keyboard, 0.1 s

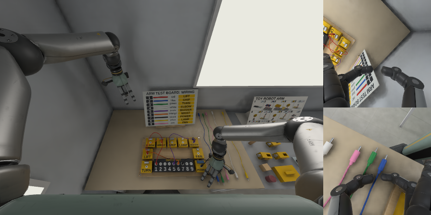R 349 800 130, 12 88 -45, -86 -14 -49, 13, tips 0 -16 127, 23 103 129, 0 15 130, -23 103 129. L -238 463 525, 1 100 0, -57 0 82, 16, tips 0 18 129, 23 -103 129, 0 -16 131, -23 -103 129. Base. Head 0 49. Camera 803, 0 75 66, 100 0 0

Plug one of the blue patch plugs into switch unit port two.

R> x8 middle 0 -1 0 L> x1
